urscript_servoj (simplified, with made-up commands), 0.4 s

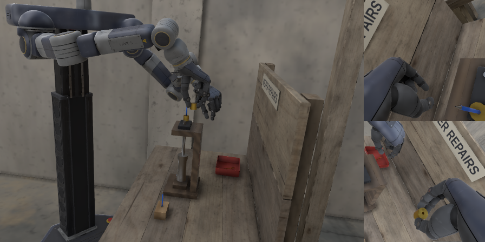R joints -1 94 -74 30 104 -74 -44, 646 58 412, 0 0 -100, 29 96 0, 14, tips 16 33 124, 23 62 125, 6 61 125, -10 43 56, -22 42 51. L joints 52 50 -62 106 25 -85 20, 546 261 311, 11 17 -98, -99 6 -10, 5, tips 15 -32 125, 16 -62 126, 6 -44 74, -10 -40 66, -22 -39 59. Torso joints 661. Base. Camera 1285 -613 642, -68 67 -30, 68 73 6
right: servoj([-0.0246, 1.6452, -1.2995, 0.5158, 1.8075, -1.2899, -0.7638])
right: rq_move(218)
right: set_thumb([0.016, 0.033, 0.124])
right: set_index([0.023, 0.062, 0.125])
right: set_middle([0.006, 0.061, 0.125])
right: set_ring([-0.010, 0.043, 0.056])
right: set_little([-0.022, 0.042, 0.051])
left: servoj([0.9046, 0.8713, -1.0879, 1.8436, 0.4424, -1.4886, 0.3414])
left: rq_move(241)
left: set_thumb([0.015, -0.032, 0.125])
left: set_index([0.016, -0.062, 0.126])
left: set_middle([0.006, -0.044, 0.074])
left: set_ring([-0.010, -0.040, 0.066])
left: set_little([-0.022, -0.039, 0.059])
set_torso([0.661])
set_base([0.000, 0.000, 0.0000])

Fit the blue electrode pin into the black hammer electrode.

right: servoj([-0.0225, 1.6438, -1.2997, 0.5202, 1.8073, -1.2882, -0.7621])
right: rq_move(254)
right: set_thumb([0.016, 0.049, 0.119])
right: set_index([0.022, 0.057, 0.124])
right: set_middle([0.006, 0.051, 0.121])
right: set_little([-0.021, 0.042, 0.051])
left: servoj([0.5639, 0.9855, -1.0587, 1.7454, 0.3620, -1.6695, 0.6760])
left: set_index([0.015, -0.061, 0.126])
left: set_little([-0.021, -0.039, 0.059])
set_torso([0.662])
set_base([0.000, 0.000, -0.0002])
